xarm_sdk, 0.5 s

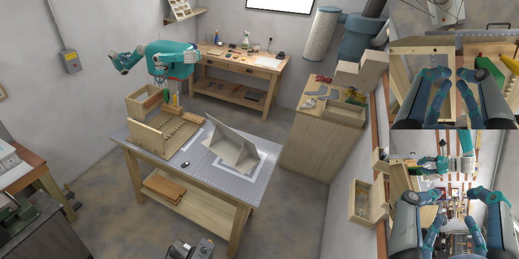R 303 -227 1383, 15 99 -1, 72 -10 69, 55, tips 0 -35 123, 34 0 123, 0 34 123, -34 0 123. L 316 59 1229, 1 -1 -100, -58 81 -1, 15, tips 0 14 123, 14 0 123, 0 -14 123, -14 0 123. Base. Camera 1813 994 2123, -72 -29 -63, -38 93 0
right.set_servo_cartesian([303.5, -227.1, 1383.2, 91.0, -46.2, 170.9])
right.set_gripper_position(374)
right.move_thumb(0.0, -34.6, 123.0)
right.move_index(34.4, 0.0, 122.9)
right.move_middle(0.0, 34.2, 123.2)
right.move_ring(-34.3, 0.0, 122.9)
left.set_servo_cartesian([315.6, 59.4, 1228.9, -179.5, 0.0, -144.5])
left.set_gripper_position(104)
left.move_thumb(0.0, 14.4, 123.4)
left.move_index(14.5, 0.0, 123.0)
left.move_middle(0.0, -14.5, 123.3)
left.move_ring(-14.5, 0.0, 123.3)
base.move(0.0, 0.0, 0.0)

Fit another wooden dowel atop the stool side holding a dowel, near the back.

right.set_servo_cartesian([303.6, -226.8, 1382.9, 91.0, -46.2, 170.9])
right.move_thumb(0.0, -34.7, 123.0)
right.move_index(34.4, 0.0, 122.8)
right.move_middle(0.0, 34.4, 123.2)
right.move_ring(-34.4, 0.0, 122.9)
left.set_servo_cartesian([357.9, 188.8, 1231.2, -179.8, 0.0, -144.3])
left.set_gripper_position(119)
left.move_thumb(0.0, 15.7, 123.1)
left.move_index(15.3, 0.0, 123.5)
left.move_middle(0.0, -15.6, 123.4)
left.move_ring(-15.6, 0.0, 123.4)
